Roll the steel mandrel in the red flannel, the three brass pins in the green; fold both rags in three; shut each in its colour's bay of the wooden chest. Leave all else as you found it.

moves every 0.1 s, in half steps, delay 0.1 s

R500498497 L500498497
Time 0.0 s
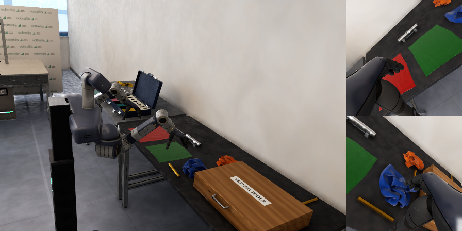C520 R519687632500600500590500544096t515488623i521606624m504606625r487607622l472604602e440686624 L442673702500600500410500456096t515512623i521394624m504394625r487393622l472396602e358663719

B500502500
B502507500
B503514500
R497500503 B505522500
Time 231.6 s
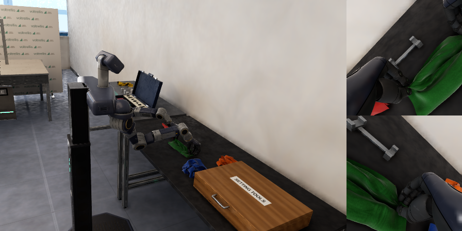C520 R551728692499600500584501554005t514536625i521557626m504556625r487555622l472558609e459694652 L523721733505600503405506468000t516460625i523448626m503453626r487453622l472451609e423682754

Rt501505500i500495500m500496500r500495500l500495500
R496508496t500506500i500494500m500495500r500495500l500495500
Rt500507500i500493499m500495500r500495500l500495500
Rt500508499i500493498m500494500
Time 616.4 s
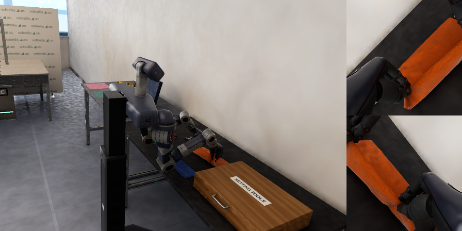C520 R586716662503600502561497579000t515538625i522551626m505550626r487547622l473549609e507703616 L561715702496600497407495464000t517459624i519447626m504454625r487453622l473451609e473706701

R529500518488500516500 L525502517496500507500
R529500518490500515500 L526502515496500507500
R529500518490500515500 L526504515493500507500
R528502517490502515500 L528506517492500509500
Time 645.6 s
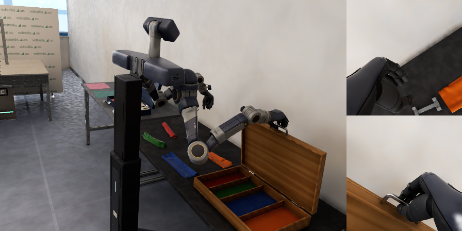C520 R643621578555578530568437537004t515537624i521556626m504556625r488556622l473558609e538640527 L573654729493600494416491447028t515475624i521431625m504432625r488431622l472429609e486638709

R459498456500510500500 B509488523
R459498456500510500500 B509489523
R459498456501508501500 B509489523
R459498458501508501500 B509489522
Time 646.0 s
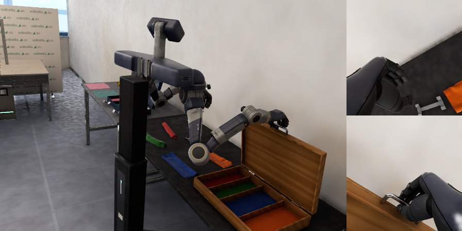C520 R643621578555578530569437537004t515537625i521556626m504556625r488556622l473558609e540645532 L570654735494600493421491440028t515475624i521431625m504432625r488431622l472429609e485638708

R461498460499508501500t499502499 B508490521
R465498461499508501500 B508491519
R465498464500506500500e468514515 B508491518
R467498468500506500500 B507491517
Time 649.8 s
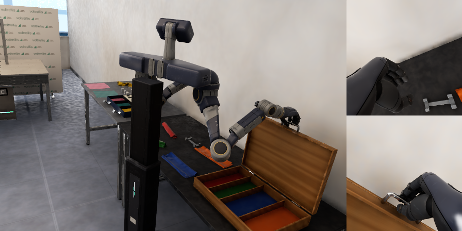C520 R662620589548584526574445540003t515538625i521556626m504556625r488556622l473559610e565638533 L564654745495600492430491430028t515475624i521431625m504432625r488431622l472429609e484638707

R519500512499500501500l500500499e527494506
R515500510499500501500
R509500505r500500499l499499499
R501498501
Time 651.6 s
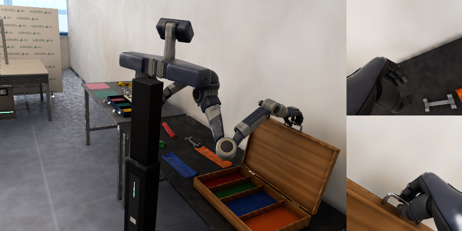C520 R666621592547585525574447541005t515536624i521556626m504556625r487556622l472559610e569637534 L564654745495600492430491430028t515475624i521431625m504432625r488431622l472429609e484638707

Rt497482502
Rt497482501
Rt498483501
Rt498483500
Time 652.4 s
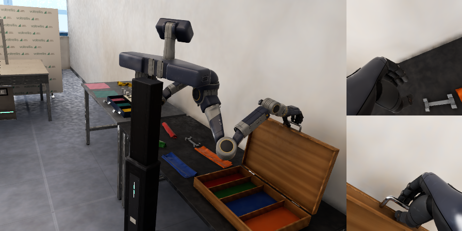C520 R666619592547584525574446540019t514522625i521556626m504556625r487555621l472558610e570636534 L564654745495600492430491430028t515475624i521431625m504432625r488431622l472429609e484638707

Rt500482500
Rt500482500
R500510500t500481500
R503514500499500504500t500480500
R506518502498500506500t500480500
R512522505498500506500t500479500
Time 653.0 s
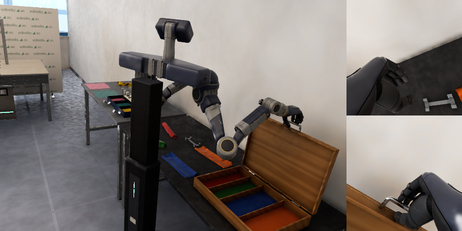C520 R667619592546585525575448541020t514521625i521556626m504556625r487555621l472558610e571635533 L564654745495600492430491430028t515475624i521431625m504432625r488431622l472429609e484638707

R516526506496500507500t500478500
R516528506496500507500t501478500
R514528505498500509500t501478500
R514528505498500509500t501478501
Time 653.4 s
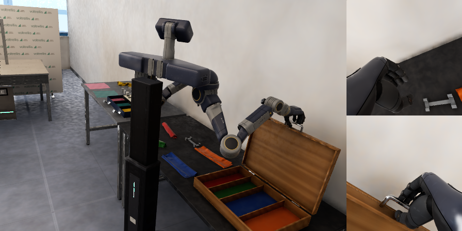C520 R670621594543588523577452542016t514525624i521556626m504556625r487555621l472558610e575632533 L564654745495600492430491430028t515475624i521431625m504432625r488431622l472429609e484638707

R516526506496500507500t502478501
R515524508496500507500t502478501
R513522506t502478501
R509520505499500504500t502478502
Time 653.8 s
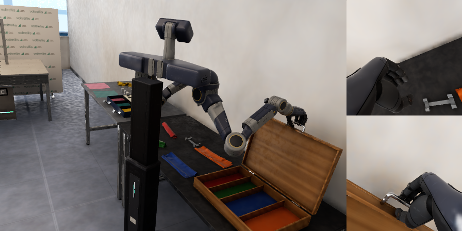C520 R674622595539589521579455542013t516528623i521556626m504556625r487555621l472558610e580630534 L564654745495600492430491430028t515475624i521431625m504432625r488431622l472429609e484638707

R503518503
Rt501478502
Rt501478502
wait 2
R496512502498500506500
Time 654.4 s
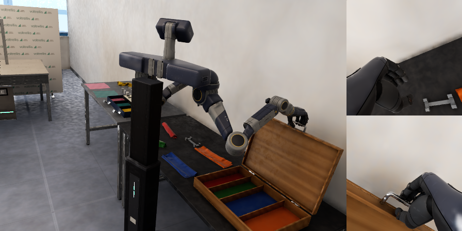C520 R674623595539590521579456542013t516528623i521556626m504556625r487555621l472558610e580629534 L564654745495600492430491430028t515475624i521431625m504432625r488431622l472429609e484638707

R494508500496500507500
R493504499495500509500e516494506
R492500500494500513500t501478502e522492509
R493500502494500513500t501478501e523490510
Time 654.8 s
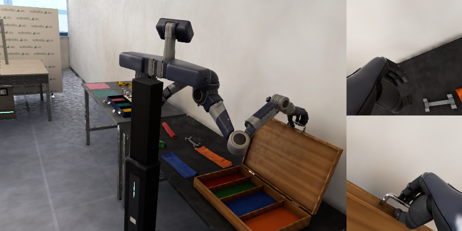C520 R674622595534592518581461543017t516524623i521556626m504556625r487555621l472558610e584627534 L564654745495600492430491430028t515475624i521431625m504432625r488431622l472429609e484638707

R494502500494500513500t501479500e522490511
R494506500494498513500t500480500
R496506502494498513500
R496508502494500513500t497484500
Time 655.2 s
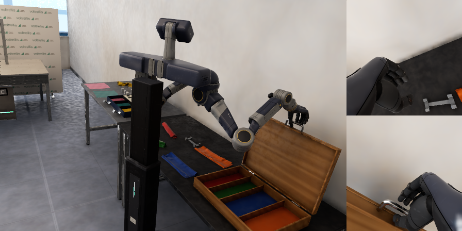C520 R673621595525596514584471546027t515514624i521556626m504556625r487555621l472558610e589622535 L564654745495600493430491430028t515475624i521431625m504432625r488431622l472429609e484638707

R497508500494500513500t494485499
R497508500492500512500t492486499e521496516
R499508499494500510500t492487498e521506524
R498508496494500510500t493489498e520510529
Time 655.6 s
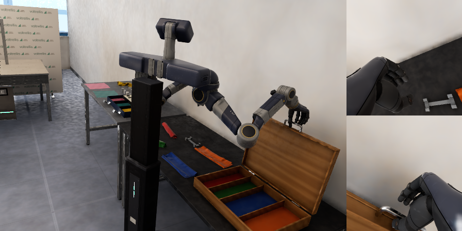C520 R673621596516598509586482547037t511504625i521556626m504556625r487555621l472558610e594620538 L564654745495600492430491430028t515475624i521431625m504432625r488431622l472429609e484638707

R498508496494500510500t495491498e520510529
R497506497495500509500t498494499e517506523
R497502497498500506500t501499501
R497500497t503502502e506504511
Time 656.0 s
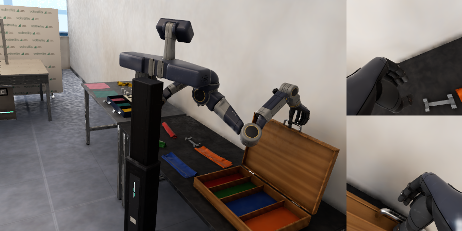C520 R673622595508600504588491547046t506495623i521556626m504556625r487555621l472558610e597620542 L564654745495600492430491430028t515475624i521431625m504432625r488431622l472429609e484638707

R496498499500500500500t503500501
hold
hold
hold
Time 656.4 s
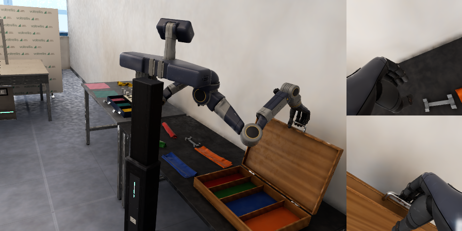C520 R673622595507600504588491547046t509495624i521556626m504556625r487556622l472559610e597621543 L564654745495600493430491430028t515475624i521431625m504432625r488431622l472429609e484638707

Rl501499499
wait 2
R499498501l500499500
R501498501
R504500504
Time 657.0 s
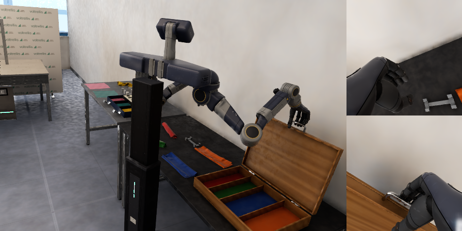C520 R673622595507600504588491547046t509495624i521556626m504556625r487556621l473559609e598621543 L564654745495600492430491430028t515475624i521431625m504432625r488431622l472429609e484638707

R506500505
R507500507e509502514
R507502507e509504516
R507502507e508502512
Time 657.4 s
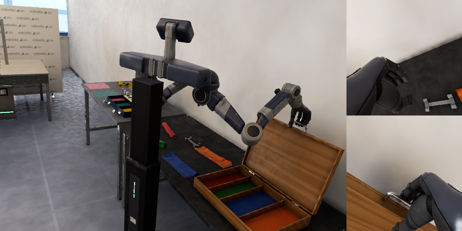C520 R676623597507600504588492548046t509495624i521556626m504556625r487556621l473559609e599621545 L564654745495600493430491430028t515475624i521431625m504432625r488431622l472429609e484638707

R506500505e509500511
R504500504e508500509
R501498501e505500507
R499498501
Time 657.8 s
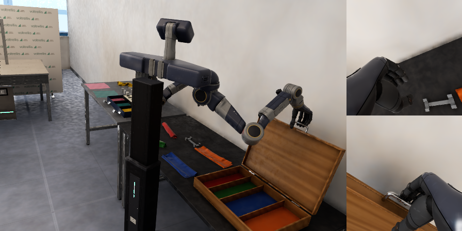C520 R678624598507600504588492547046t509495624i521556626m504556625r487556621l473559610e601621547 L564654745495600492430491430028t515475624i521431625m504432625r488431622l472429609e484638707

hold
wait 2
R497498500
R499498501
R503500503500502497500
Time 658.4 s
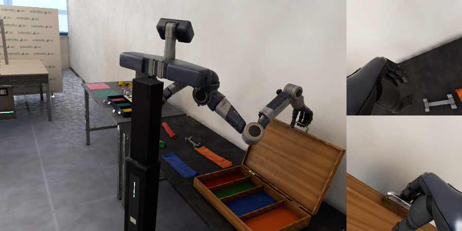C520 R679624598507600504588491547046t509495624i521556626m504556625r487556622l473559609e601621547 L564654745495600493430491430028t515475624i521431625m504432625r488431622l472429609e484638707

R504500504
R506502505
R507502504500500497500
R507500504
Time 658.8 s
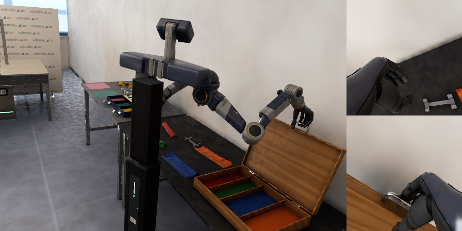C520 R681625599508600504588491547046t509495624i521556626m504556625r487556621l473558609e601621548 L564654745495600492430491430028t515475624i521431625m504432625r488431622l472429609e484638707

R506500505
R504500504501500499500
R502502504
hold
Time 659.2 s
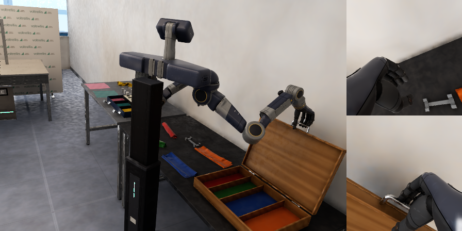C520 R683625600510599505588489547046t509495624i521556626m504556625r487555621l473558609e602621549 L564654745495600492430491430028t515475624i521431625m504432625r488431622l472429609e484638707

R497498500
hold
hold
R497482500504500493500
R499470501508500485500
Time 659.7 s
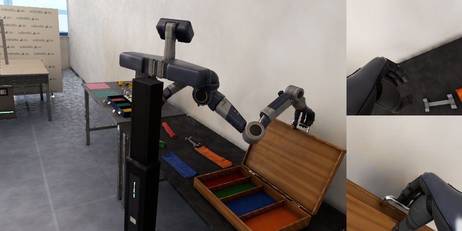C520 R683624600512599506587487547046t509495624i521556626m504556625r487555621l473558609e602621548 L564654745495600493430491430028t515475624i521431625m504432625r488431622l472429609e484638707

R496466499509500484500
R493468496509500484500e488498481
R491470498509500484500
R490474496508500485500
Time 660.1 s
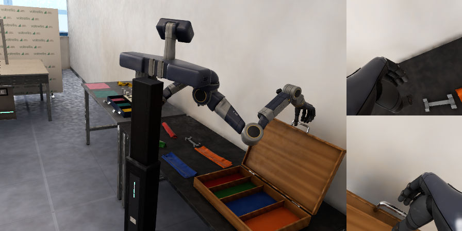C520 R683617600524596512585473546046t509495624i521556626m504556625r487555621l473558609e599622545 L564654745495600493430491430028t515475624i521431625m504432625r488431622l472429609e484638707

R491484498505500491500
R496494499
hold
hold
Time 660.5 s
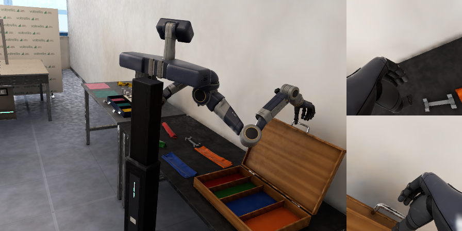C520 R683615600527595514584469545046t509495624i521556626m504556625r487555621l473558609e598623544 L564654745495600492430491430028t515475624i521431625m504432625r488431622l472429609e484638707

hold
hold
R480490493501500499500t506518500i500522500m500523500r500524501l500521500
R462484488i500520500
R442480484503498497500t505515500i500517500m500519500
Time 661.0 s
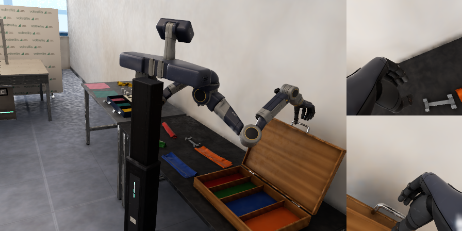C520 R681614599528595515584468545048t511503625i521566626m504566626r487566622l472568610e596624543 L564654745495600493430491430028t515475624i521431625m504432625r488431622l472429609e484638707

R428480482503498497500t502507499i500507499l500508499
R424486483501498499500m500501500
R424494486e468522488
R424500492497496503500i500501500e471520490
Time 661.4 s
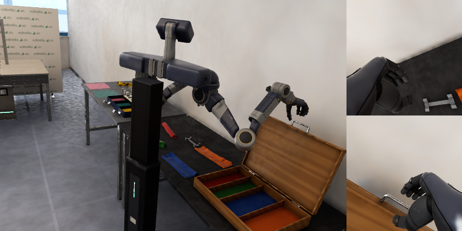C520 R668611596530594516583466545049t515514624i521577625m504578625r487579622l472580609e590626539 L564654745495600492430491430028t515475624i521431625m504432625r488431622l472429609e484638707

R425504494496494504500e473516492
R423506499496496504500
R421510502496496504500
R421514505496494504500
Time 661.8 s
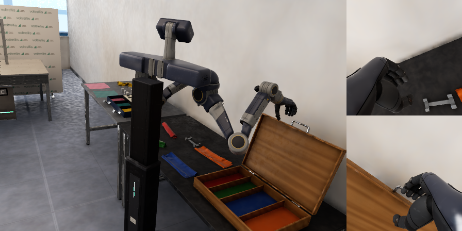C520 R650613595527595515582469548049t515515624i521578625m504578625r487579622l472581609e581632536 L564654745495600492430491430028t515475624i521431625m504432625r488431622l472429609e484638707

R420518509
R420524515497496503500e469528507
R423528517496494504500e467522500
R439524515496496504500e467506489
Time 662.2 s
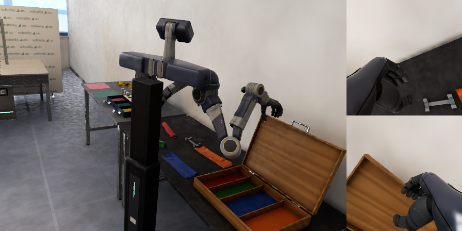C520 R633617597525596514581471552049t515515624i521578625m504578625r487579622l472581609e573638536 L564654745495600493430491430028t515475624i521431625m504432625r488431622l472429609e484638707

R455520511497498503500e473504492
R473510506
hold
R499500499
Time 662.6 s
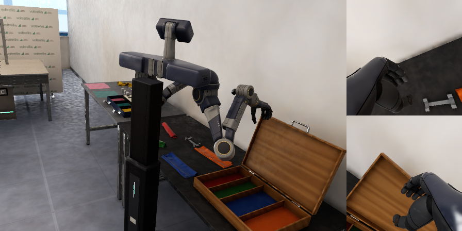C520 R625621600524596512580474553049t515515624i521578625m504578625r487579622l472581609e568638535 L564654745495600492430491430028t515475624i521431625m504432625r488431622l472429609e484638707

hold
hold
R496502499501500501500
R499510499500500503500
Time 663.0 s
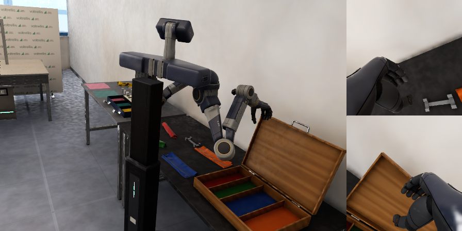C520 R625621600523596512580474553049t515515624i521578625m504578625r487579622l472581609e568638535 L564654745495600492430491430028t515475624i521431625m504432625r488431622l472429609e484638707

R501524499499502507500
R500538500499506510500
R499552501499508513500
R498564506497506516500
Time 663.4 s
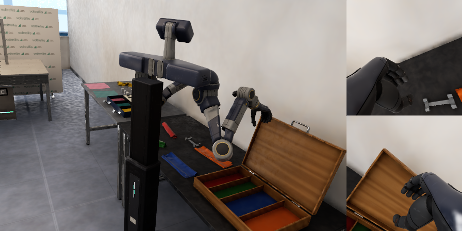C520 R625628600517598512583479551049t515515624i521578625m504578625r487579622l472581609e565643538 L564654745495600492430491430028t515475624i521431625m504432625r488431622l472429609e484638707

R494574510497506519500
R488582516497506519500
R480586525494504519500
R474588536494502519500e467536546
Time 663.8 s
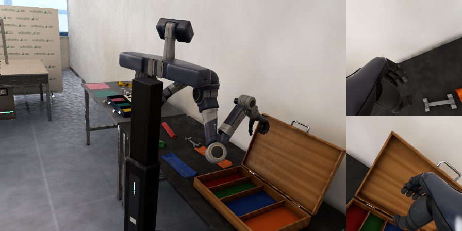C520 R623646603504600509588493548049t515515624i521578625m504578625r487579622l472581609e558650545 L564654745495600492430491430028t515475624i521431625m504432625r488431622l472429609e484638707

R467588546495498517500e465538554
R461582556494494516500e465534557
R454574566494492513500e468530560
R451562577494490510500e470526564
